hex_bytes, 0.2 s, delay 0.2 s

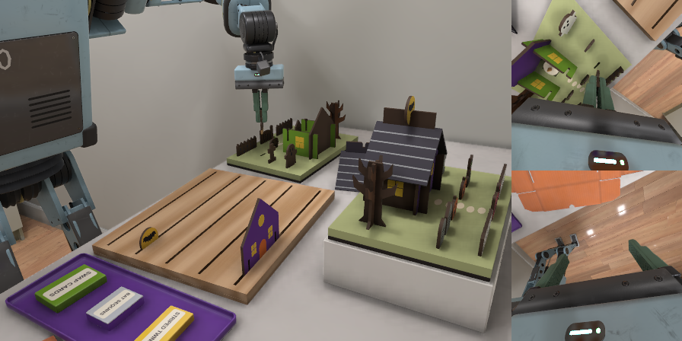R -647 178 352, 0 100 0, -67 0 -74, 110. L -2 318 1062, 0 100 0, -99 0 12, 4. Base. Camera 1235, -2 40 92, 100 5 0

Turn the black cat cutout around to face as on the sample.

8008008008008008000007F98068B17FC803A4EFFF800800800
